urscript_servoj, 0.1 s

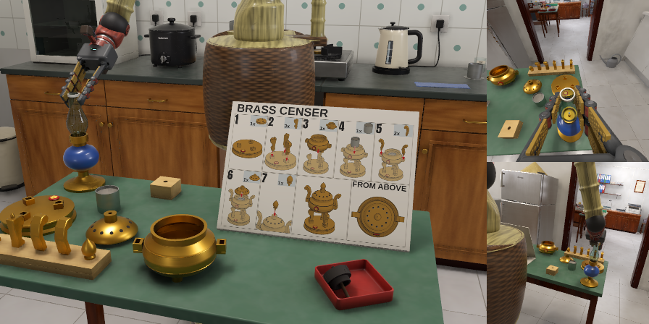R joints 69 6 69 83 108 46 26, 420 -467 248, 80 -18 -57, -23 -97 -1, 30. Torso joints 386. Camera 1680 58 551, -93 -6 -35, -7 100 0
servoj([1.2008, 0.1116, 1.1974, 1.4530, 1.8831, 0.7988, 0.4507])
rq_move(197)
set_torso([0.386])

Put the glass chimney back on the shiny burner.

servoj([1.2013, 0.1119, 1.1965, 1.4530, 1.8820, 0.7990, 0.4516])
rq_move(138)
